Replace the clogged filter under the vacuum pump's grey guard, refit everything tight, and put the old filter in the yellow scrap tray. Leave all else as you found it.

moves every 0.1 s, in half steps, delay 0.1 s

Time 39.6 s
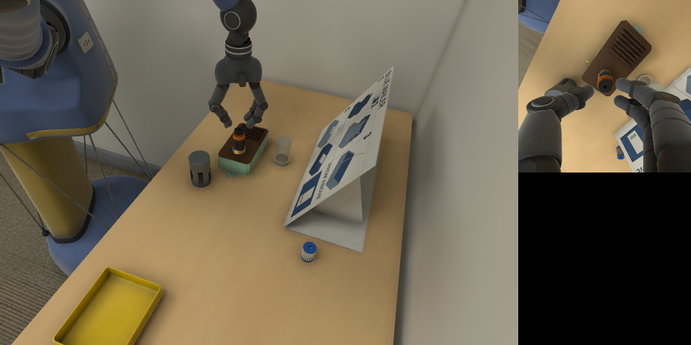C544 R486634441501600500599499517033t500471677i515527678m485527678e423522355

R496522501e503508497
hold
R496498501499500498500
hold
hold
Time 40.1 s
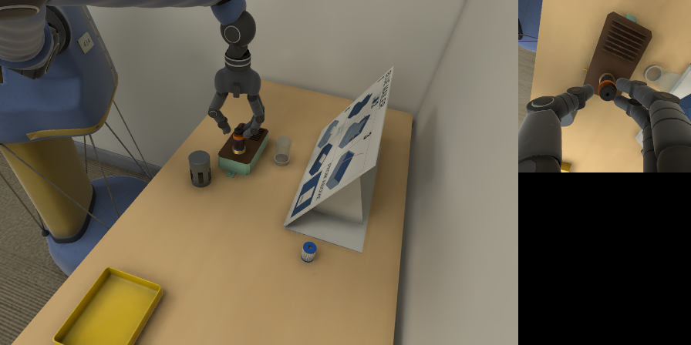C544 R485639441500600500600500498033t500471677i515527678m485527678e424523356

Rt500507500i500493500m500494500
R500496500500502500500t500513500i500487500m500488500
Rt500512500m500488500
Rt500504499i500497499m500498500
Rt500508495i500493496m500494496
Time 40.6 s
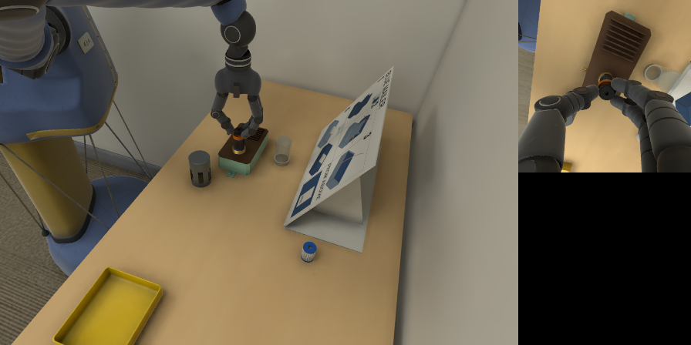C544 R486639440500600500600500497016t500481677i515519679m485520679e424523356

R496498501500494500500t500515492i500488494m500489494
R498498501500470500500t500517492i500486494m500486494
R498496501500442500500t500520490i500483493m500484494
R498496501500420500500t500521490i500482493m500483494e496502495
R498496501500410500500t500522489i500480492m500482493
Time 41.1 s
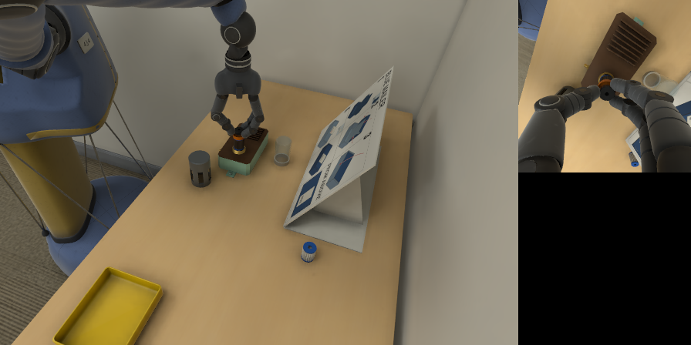C544 R486640440500600500598500519014t500482675i515518678m485519677e424523356

R500494500500406500500i500481492
R500494500500402500500e498498501
R500494500500402500500
R501494502498402501500
R501494502498404501500e502494506
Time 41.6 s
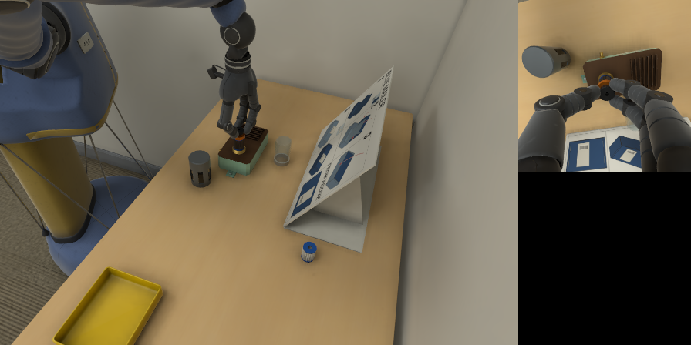C544 R486640440501600501548499588013t500482675i515517677m485519677e423522356

R501494504498404501500
R501494504500402500500
R501494504500402500500
R500494504498404501500
R500494504498404501500
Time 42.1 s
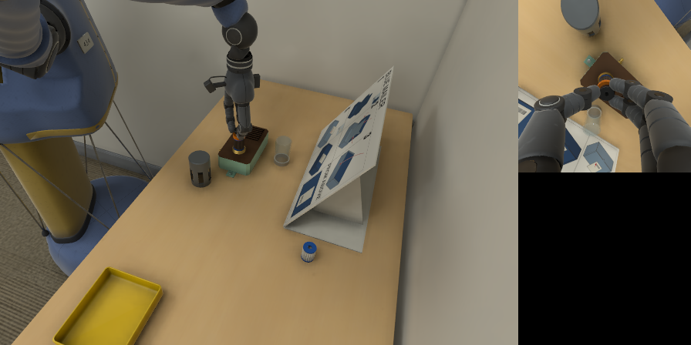C544 R487640440500600501461499592013t500482675i515517677m485518677e422518358

R500494504500404500500
R500494504499404498500
R498494505499402498500
R498494507500402500500
R498494505500404500500
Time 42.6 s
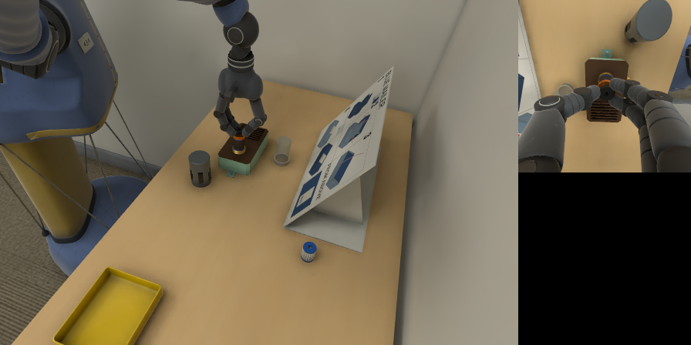C544 R487640440500600500404500527013t500482675i515517677m485518677e422513361

R496494506499404498500e498494505
R496494506499402498500
R496494506500404500500
R496494506500404500500e497494503
R495494504500404500500
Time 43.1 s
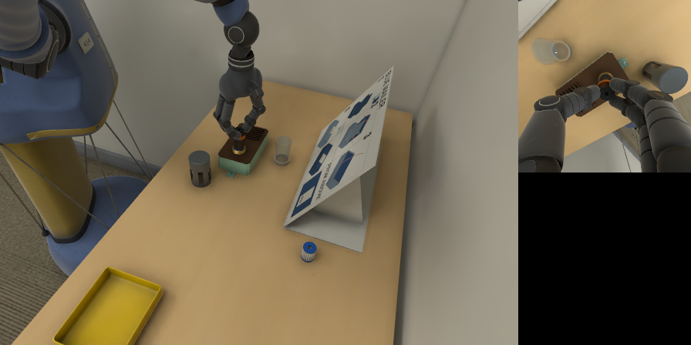C544 R487640441500600500419500441013t500482675i515517677m485518677e421509365

R493494505499404498500
R493494503501402497500
R494494502502404499500e493496498
R494494502500404500500
R494494502500404500500e496494501
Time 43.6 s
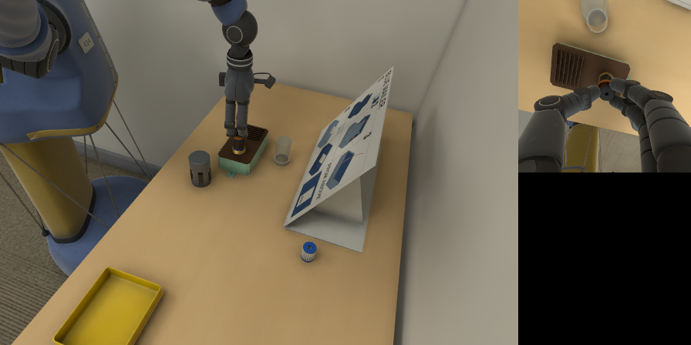C544 R487640441500600500496500400013t500482675i515517677m485518677e420506367

R494494500500404500500
R494494500500406500500
R496494500500416500500
R496494500501432502500t500515494i500488495m500488495e497502497
R496494500501462502500t500503499i500497499m500497499
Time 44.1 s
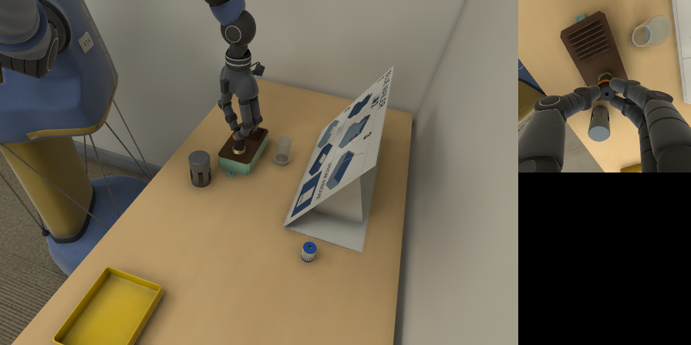C544 R486640441500600499573499432013t500482675i515517677m485519677e418502370

R498494501500496500500t500499500i500501500m500501500
R498494501500534500500t500498500i500502500m500502500
R499496503500564500500t500497500i500503500m500503500e508528476
R499498503500584500500t500496500i500505500m500504500e520564452
R499500503500592500500t500495500i500506500m500505500e522562455
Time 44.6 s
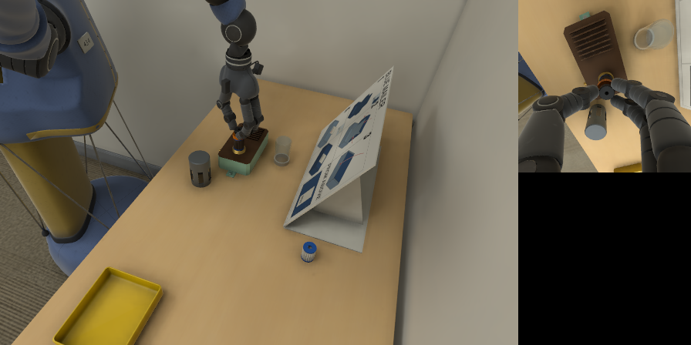C544 R486639441500600500568500427019t500479676i515520678m485521678e419504368

R501498502500594500500i500505500m500503500
R501496504499596498500t500497500i500502500
R500496504499596498500e507516491
R499498503500596500500
R500498500500594500500
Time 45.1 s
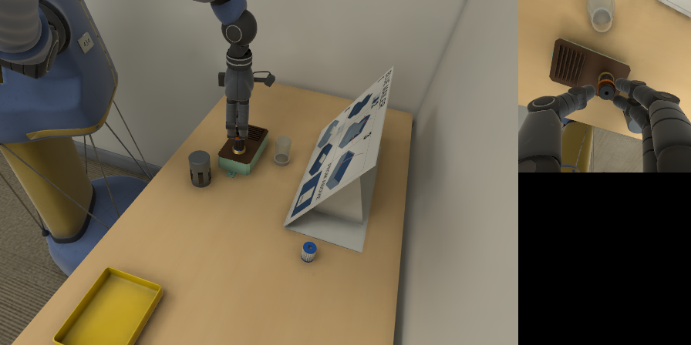C544 R487639441500600500487500401030t500474676i515526678m485525678e422513362

R502498499500596500500e505518490
R500496500500596500500
R500498500500596500500
R500496500500596500500e504518488
R499496498500596500500t500501500i500498500m500498500
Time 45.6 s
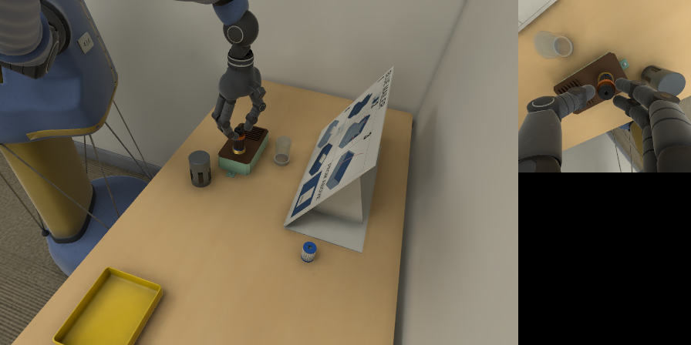C544 R487639441500600500414500448030t500473676i515526678m485525678e423516360

R497498499500590500500t500510500i500489500m500490500
R497498499500578500500i500488500m500489500
R498496501500552500500t500501500i500499500m500499500e503514492
Rt500506497i500495497m500495497
R499498503497480499500t500516492i500488494m500487494
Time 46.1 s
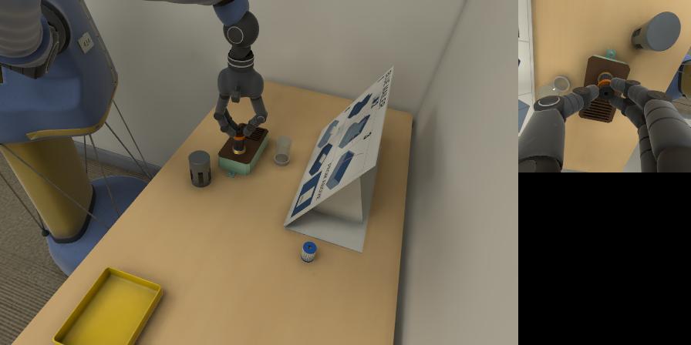C544 R487639440500600500402500519017t500479677i515519679m485519678e423519358

R498498505499446498500t500524489i500481492m500481492
R498494505500422500500t500522490i500483493e494482511
R498494505500408500500i500482493
R496496506500400500500i500483493
R495496504500400500500
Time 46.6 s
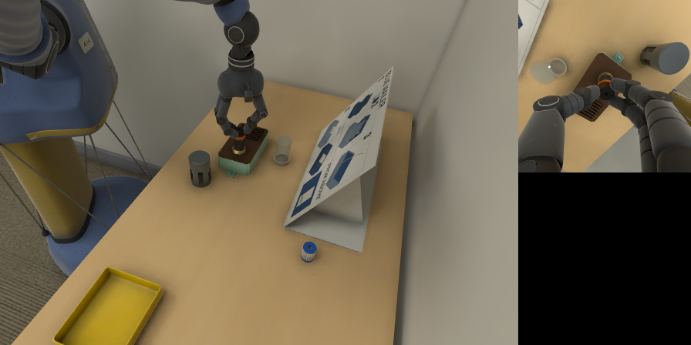C544 R487639441500600500405500469014t500482675i515517677m485518677e423515361

R495494504502400499500e496496500
R495494504501402497500
R495496504501404497500
R493496505500404500500e496496501
R493494503500404500500e495500498
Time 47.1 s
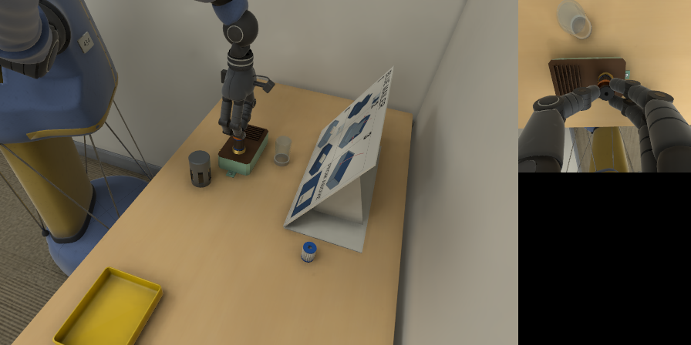C544 R487639441500600500467500406013t500482675i515517677m485518677e421511364

R494496502502406499500
R494496502503404501500
R494494500501404502500
R494496500500410500500e494498500
R494496500500420500500
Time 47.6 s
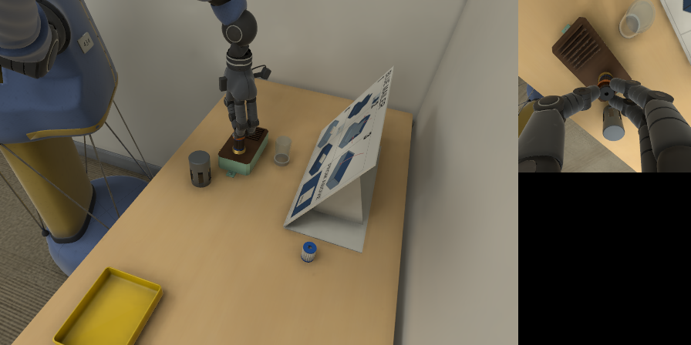C544 R486639441500600500553500415013t500482675i515517677m485518677e420507366

R496494500501440502500t500511496i500491497m500491497
R496496501501470502500t500499500i500499500m500499500
Rt500498500i500501500m500501500
Rt500497500i500503500m500503500
R498496501500500500500t500497500i500504500m500503500
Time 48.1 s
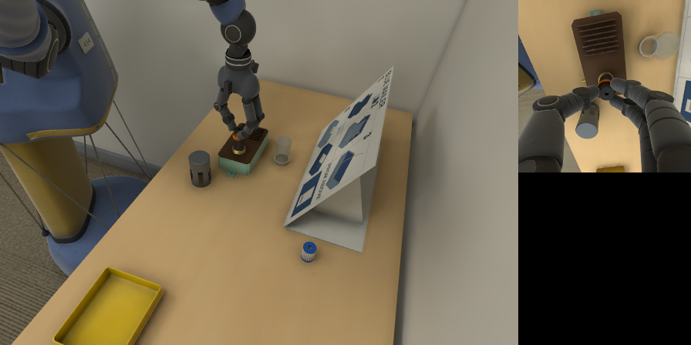C544 R486639441500600500584500446017t500480675i515519678m485519678e419506367

Rt500497500m500503500
Rt500499500
R497498503500516500500t500498500i500503500m500502500
R499498503500544500500t500498501m500502500
R500496504500570500500t500497501e510532475
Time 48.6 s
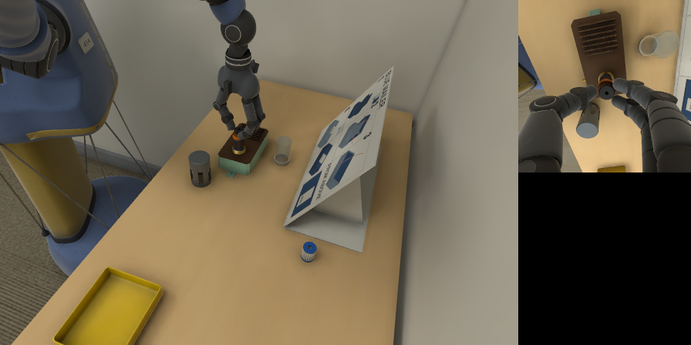C544 R486639441500600500582500442024t500477675i515523678m485523678e419506366

R500496504500588500500m500502500
R501500502500594500500i500501500e510526481
R501498502499596498500t500499500
R499496503499596498500
R499496503500596500500e506518489
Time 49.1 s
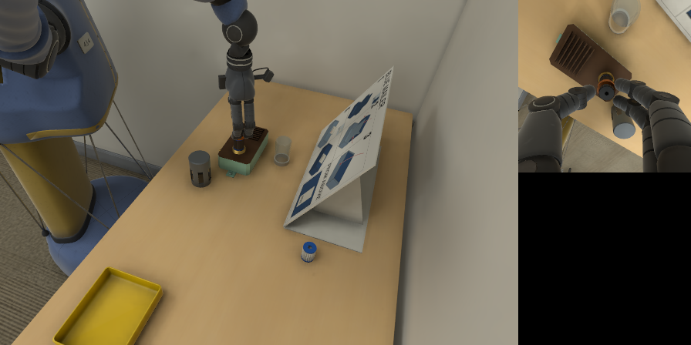C544 R487639441500600500517500401029t500474676i515525678m485525678e421512363

R501498502500596500500
R502498499500596500500
R500498500500596500500e505518490
R498496501500596500500
R500498500499596498500
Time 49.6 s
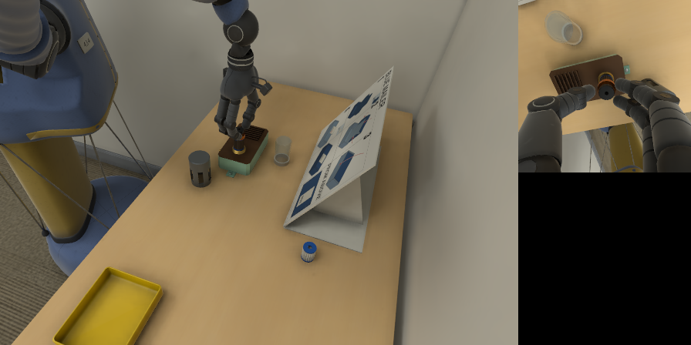C544 R487639441500600500433500425030t500473676i515525678m485526678e422515361

R500496500499596498500e505516490
R498496501500596500500
R497498499500596500500
R497498499500596500500e504518488
R497498499500596500500
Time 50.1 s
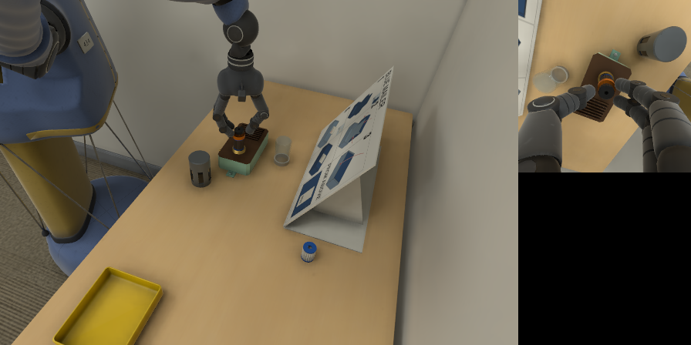C544 R487639440500600500400500506030t500473676i515525678m485526678e423517359

R497498499500596500500
R496496500500598500500e503518490
R496496501500596500500
R496498501500596500500
R496498501500596500500e503516490
